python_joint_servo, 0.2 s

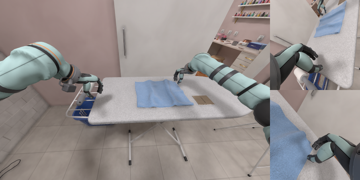R joints 87 63 -54 65 93 -75 40, 729 -329 906, 0 0 -100, 100 6 0, 28, tips 13 19 104, 18 60 106, 4 60 105. L joints 86 68 -41 115 108 -93 60, 537 144 979, 0 0 -100, -82 57 0, 28, tips 13 -19 104, 18 -59 105, 4 -59 105. Torso joints 133. Camera 235 -6 1248, 77 -6 -64, -6 -100 2
right.servo_j([1.523, 1.092, -0.945, 1.139, 1.629, -1.304, 0.703])
right.gripper.move(0.028)
right.move_thumb(0.013, 0.019, 0.104)
right.move_index(0.018, 0.060, 0.106)
right.move_middle(0.004, 0.060, 0.105)
left.servo_j([1.493, 1.195, -0.718, 2.015, 1.888, -1.631, 1.040])
left.gripper.move(0.028)
left.move_thumb(0.013, -0.019, 0.104)
left.move_index(0.018, -0.059, 0.105)
left.move_middle(0.004, -0.059, 0.105)
torso.move(0.133)

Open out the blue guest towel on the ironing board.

right.servo_j([1.504, 1.083, -0.959, 1.128, 1.617, -1.259, 0.677])
right.move_middle(0.004, 0.059, 0.105)
left.servo_j([1.495, 1.196, -0.718, 2.016, 1.890, -1.632, 1.041])
